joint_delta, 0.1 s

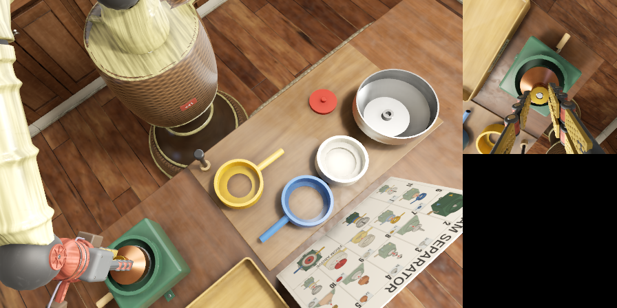R joints 31 23 22 79 -1 56 -164, 568 -354 216, -1 1 -100, -73 -68 0, 30. Torso joints 190. Camera 764 -96 939, -34 10 -94, 54 83 -11

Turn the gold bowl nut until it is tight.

R499499500500500499576490
